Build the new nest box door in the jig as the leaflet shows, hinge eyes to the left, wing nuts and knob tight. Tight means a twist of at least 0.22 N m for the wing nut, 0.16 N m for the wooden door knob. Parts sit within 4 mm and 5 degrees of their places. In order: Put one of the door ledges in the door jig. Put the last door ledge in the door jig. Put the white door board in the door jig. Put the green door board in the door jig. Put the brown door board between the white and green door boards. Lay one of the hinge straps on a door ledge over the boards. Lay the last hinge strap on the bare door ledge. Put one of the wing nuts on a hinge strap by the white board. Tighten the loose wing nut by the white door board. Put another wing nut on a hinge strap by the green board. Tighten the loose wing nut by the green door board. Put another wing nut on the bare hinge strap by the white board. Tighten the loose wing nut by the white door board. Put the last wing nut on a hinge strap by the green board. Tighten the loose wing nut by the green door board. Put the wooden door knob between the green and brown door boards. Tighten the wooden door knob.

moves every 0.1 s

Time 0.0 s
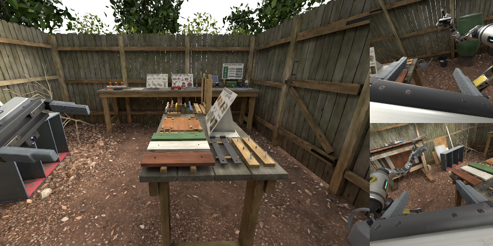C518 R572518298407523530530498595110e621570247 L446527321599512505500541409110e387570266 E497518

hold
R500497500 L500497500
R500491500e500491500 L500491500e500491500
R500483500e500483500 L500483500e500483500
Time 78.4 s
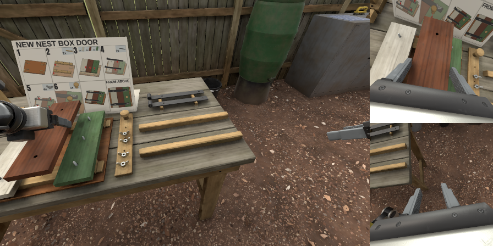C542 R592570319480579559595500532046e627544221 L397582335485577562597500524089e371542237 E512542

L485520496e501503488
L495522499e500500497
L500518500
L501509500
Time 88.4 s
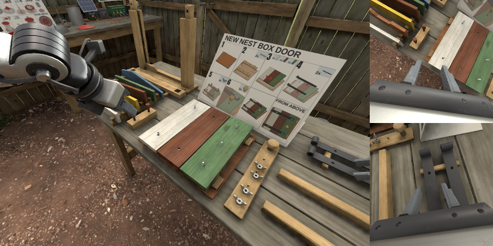C542 R619601312454580539565500576046e625552221 L458567336519585550593501463046e382522281 E512542

R499514501
R500508500
hold
hold
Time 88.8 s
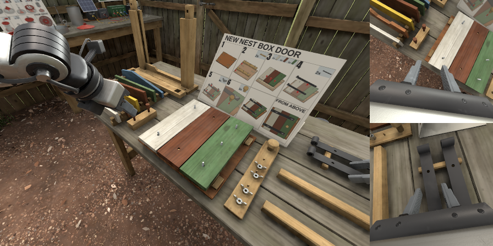C542 R619604313454580539565500576046e625554222 L458567336519585550593501463046e382522281 E512542

R500499500500500500460
R500500499500500500460
R500500500500500500460
R500500500500500500490
R500500500500500500490
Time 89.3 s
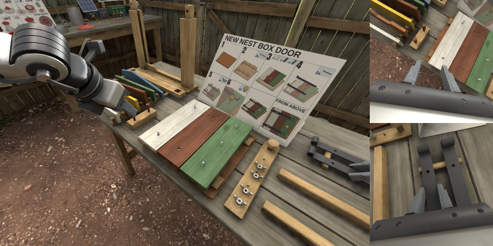C542 R619604312454580539565500576029e625554222 L458567336519585550593501463046e382522281 E512542

R500500500500500500490
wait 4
R500491500
R500481500
R499469500
R494464498
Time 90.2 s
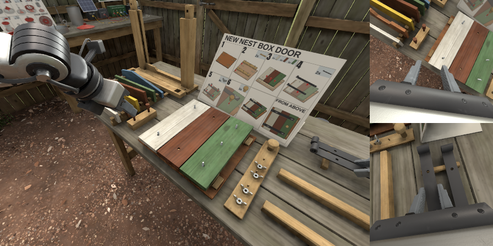C542 R619597312454580539565500576029e626551221 L458567336519585550593501463046e381522281 E512542

R481467492
R466475487
R454485492
R450491502
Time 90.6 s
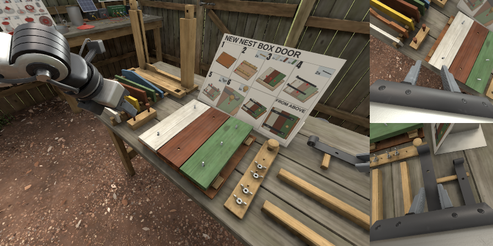C542 R606586309455580539566500576029e627543215 L458567336519585550593501463046e382522281 E512542

R452496517
R456498528
R457500533
R458500534
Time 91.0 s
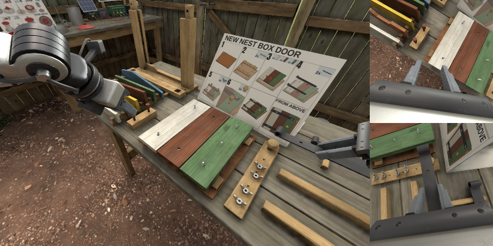C542 R586586319454580539565501576029e624554227 L458567336519585550593501463046e381522281 E512542

R458499534500499500500
R458499534
R458500534
R458500533
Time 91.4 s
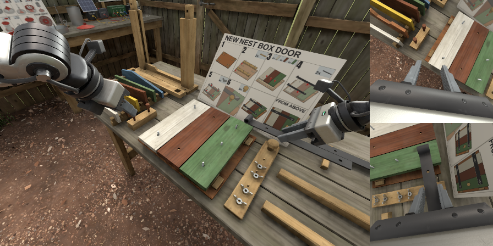C542 R568586333454580538565501576029e616563247 L458567336519585550593501463046e382522281 E512542

R458500533
R458500533
R458500534
R458500534
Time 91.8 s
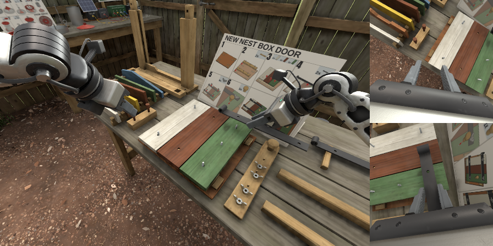C542 R550586348454580538564501576029e604565265 L458567336519585550593501463046e382522281 E512542

R459500534
R459500533
R458500533
R459500533
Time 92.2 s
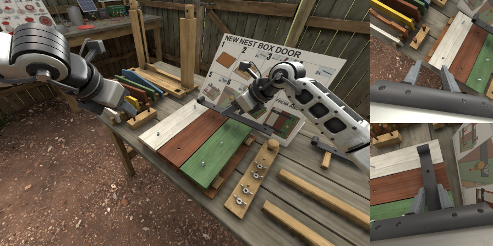C542 R531587362454580538564501576029e588562279 L458567336519585550593501463046e381522281 E512542

R462501532500500500500
R466503528
R479508517
R493513507
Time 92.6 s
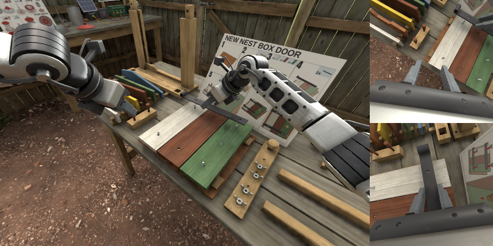C542 R517588373454581537564501577029e572557288 L458567336519585550593501463046e382522281 E512542

R501510502
hold
hold
hold
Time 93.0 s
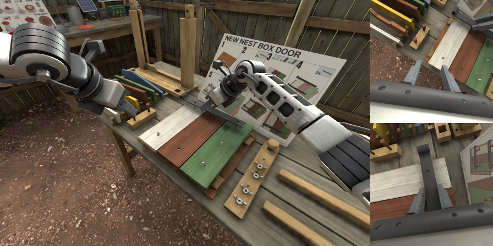C542 R517591374454580538564501576029e571558288 L458567336519585550593501463046e382522281 E512542

R501504500
R501508500
R500508500
R500506500500501500500
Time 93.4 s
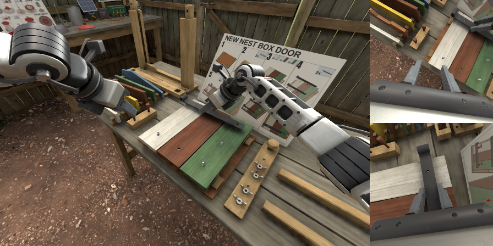C542 R517594374454580538565501576029e571559287 L458567336519585550593501463046e381522281 E512542

R500505500
R500504500
R500502500
hold
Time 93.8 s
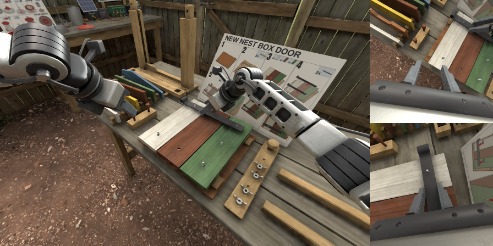C542 R517596374454580538565501576029e571560287 L458567336519585550593501463046e381522281 E512542

hold
R500501500
R499503500500499500515
R499503500
hold
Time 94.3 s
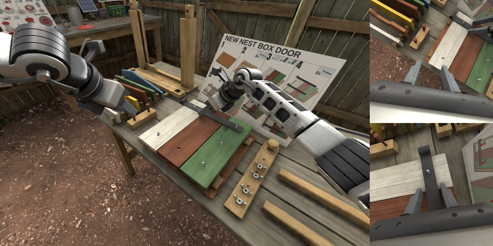C542 R517596374454580538564501577044e570560287 L458567336519585550593501463046e382522281 E512542

hold
R501501500
R501493500
R502483499
R507471494
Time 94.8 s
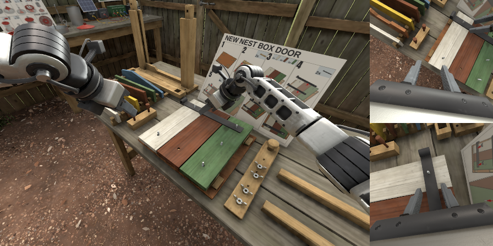C542 R517593374454580538565501576044e571558288 L458567336519585550593501463046e381522281 E512542

R515468487
R528477478e533504486
R537489469500500501500e541513477
R542497465e544514471
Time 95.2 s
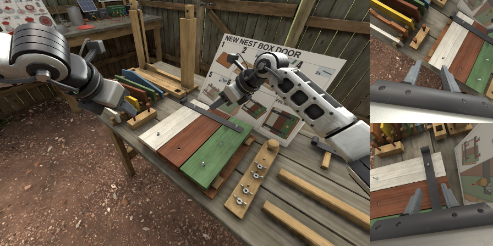C542 R528583365454580539565501576044e584560282 L458567336519585550593501463046e382522281 E512542

R542499464e542512468
R542499465
R542499465500499501500
R542499465
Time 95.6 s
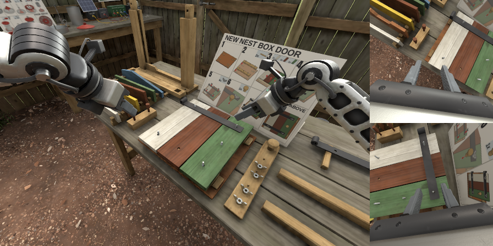C542 R546582350453579539565501576044e602563268 L458567336519585550593501463046e381522281 E512542

R542500464500500500500
R542499464500500500500
R542499465500500501500
R543499465
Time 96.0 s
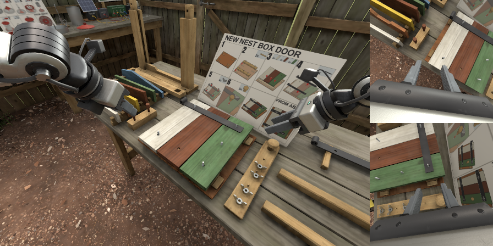C542 R564581335453579540565500576044e615562250 L458567336519585550593501463046e381522281 E512542

R543499465
R544499468500499500500
R546500472
R550502479500500501500
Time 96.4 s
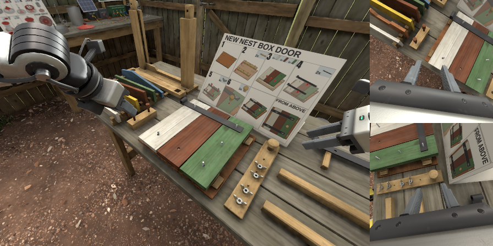C542 R583581321453579540565500576044e624555231 L458567336519585550593501463046e381522281 E512542

R552504485
R554506493
R554507498
R554507502
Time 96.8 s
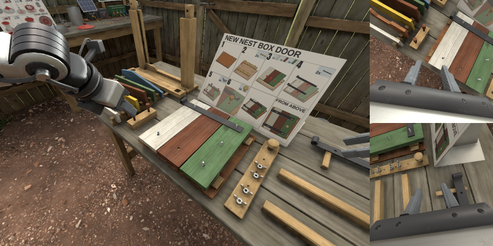C542 R606583317452578540565501576044e626551224 L458567336519585550593501463046e381522281 E512542

R554507503
R551507504
R547507504500500499500
R535506503
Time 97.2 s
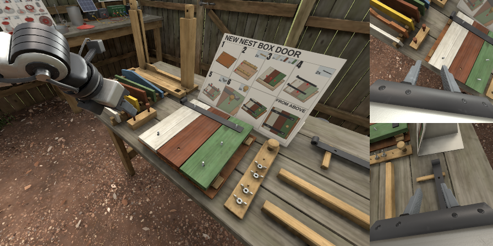C542 R628585319451578540565501576044e624553232 L458567336519585550593501463046e381522281 E512542

R523504502
R511502501
R504501501
hold
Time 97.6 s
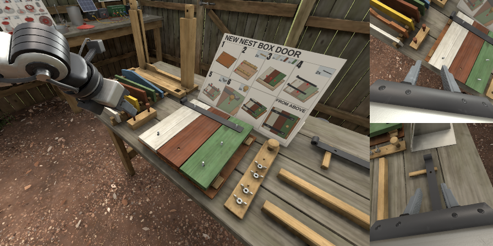C542 R635586319452578540565500576044e624552236 L458567336519585550593501463046e382522281 E512542

hold
R497505502
R495512504
R491520508500501500500
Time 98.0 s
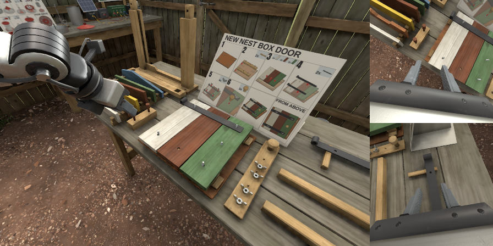C542 R634589320452578540565500576044e623553236 L458567336519585550593501463046e382522281 E512542

R489525509
R490527508
R493525507
R496520503
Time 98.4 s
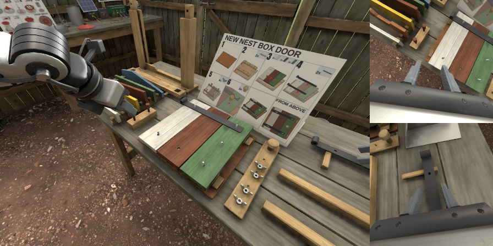C542 R630600324452578540565500576044e621558238 L458567336519585550593501463046e382522281 E512542

R498514501
R500507500
R501503500
hold
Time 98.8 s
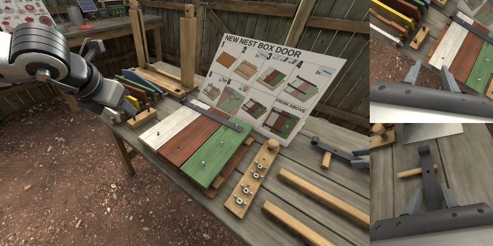C542 R629604324453578540565500576044e621559238 L458567336519585550593501463046e382522281 E512542

R500500500500500500460
R500500500500500500460
R500500500500500500465
hold
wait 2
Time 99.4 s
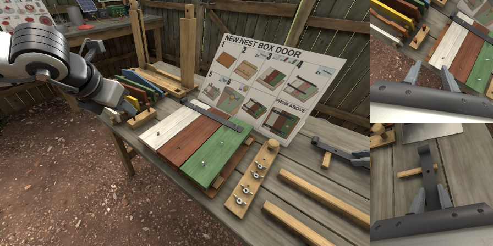C542 R629604324453578540565500576029e621559238 L458567336519585550593501463046e382522281 E512542

R500491500
R500481500
R498468499
R494463495
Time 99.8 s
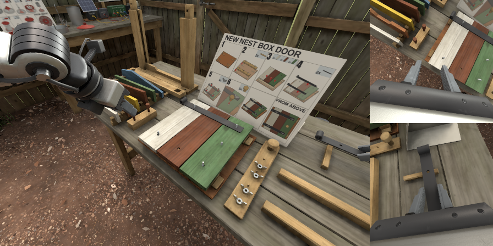C542 R629595323453578540565500576029e622557237 L458567336519585550593501463046e381522281 E512542

R481469486
R468480477
R459488472
R454491472
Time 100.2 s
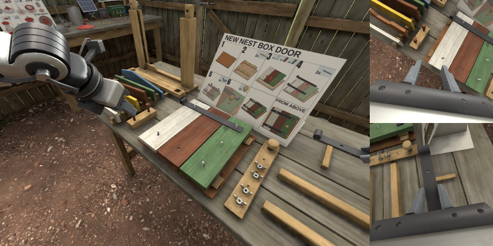C542 R615587314453578541566500576029e626550223 L458567336519585550593501463046e381522281 E512542

R449494477
R447495485
R446497495
R446498503
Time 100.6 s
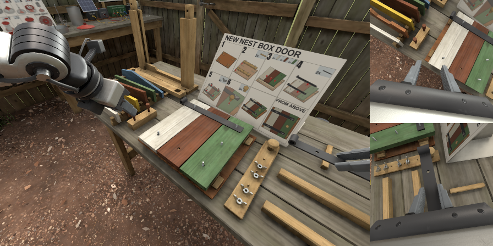C542 R592585309453579540565500576029e627542214 L458567336519585550593501463046e382522281 E512542

R446499510
R447499514
R447500514
R447499514500500500500
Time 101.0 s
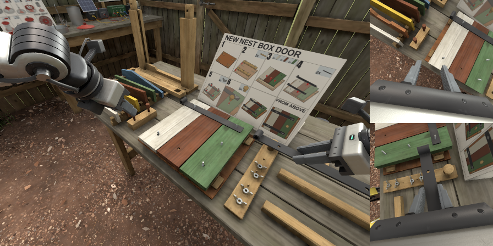C542 R569586314453578540565500576029e624555225 L458567336519585550593501463046e381522281 E512542

R447499514
R447500514
R447500514
R447499514
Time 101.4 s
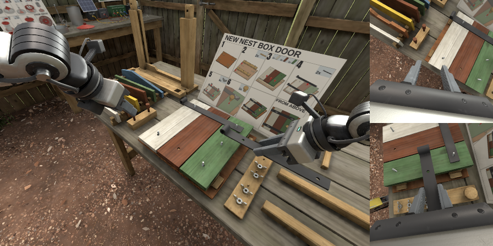C542 R546586320453579540565500576029e616566243 L458566336519585550593501463046e382522281 E512542

R447499514
R447500514
R448500513
R448499513
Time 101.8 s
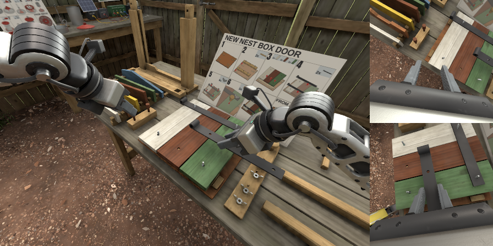C542 R523586326453579540565500576029e602572260 L458567336519585550593501463046e382522281 E512542

R448499514
R447500514e456505531
R447500513500500499500
R448499513
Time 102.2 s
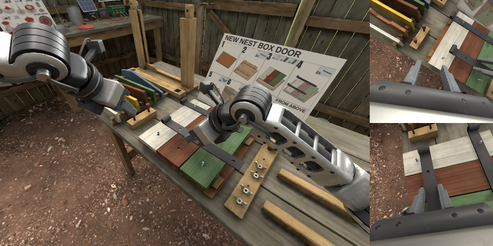C542 R500586332454579540565500576029e584573274 L458567336519585550593501463046e382522281 E512542

R451500513
R457502511
R473508507
R490513503
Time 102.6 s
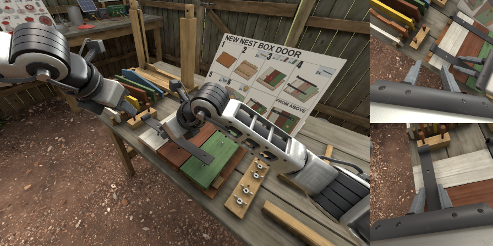C542 R485589336454579540565500576029e569572281 L458567336519585550593501463046e382522281 E512542

R499510501
R501503500
hold
hold
R501503500500499501500
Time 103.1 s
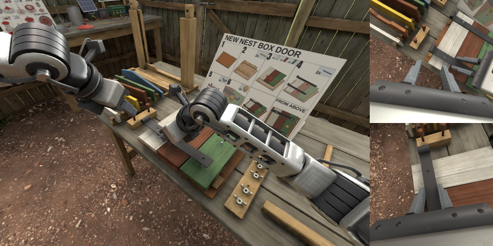C542 R485591336454579540565500576029e569573280 L458567336519585550593501463046e382522281 E512542

R501507500499499501500
R501508500
R500506499
R500505499
